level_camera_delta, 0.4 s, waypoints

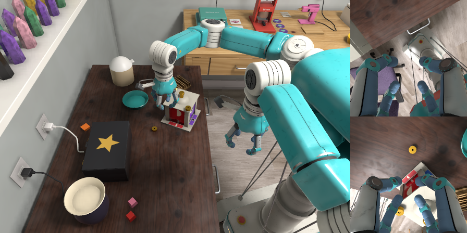R -33 620 641, 0 100 1, 41 -1 91, 33, tips 0 -24 123, 23 0 123, 0 23 123, -23 0 123. L 189 512 384, 0 100 -1, -29 1 96, 49, tips 0 32 123, 31 0 123, 0 -31 123, -31 0 123. Camera 775, 1 73 68, 100 -1 0

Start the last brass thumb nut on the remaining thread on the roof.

R455579495500420501501t500500500i500500500m500500500r500500500 L500500500500500500501t500500500i500500500m500500500r500500500
